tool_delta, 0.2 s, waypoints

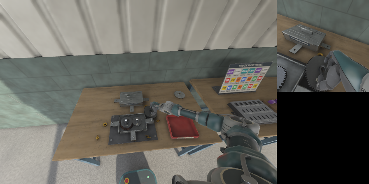R 107 706 430, -38 92 -9, -9 6 99, 28, tips 16 17 107, 16 77 107, 6 44 74, -10 40 66, -21 39 59. Base. Head -8 47. Camera 1569, 0 73 68, 100 0 0

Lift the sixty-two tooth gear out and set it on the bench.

R496500511500500500493t501506499i500495500m500500500r500500500l500500500 B500500500
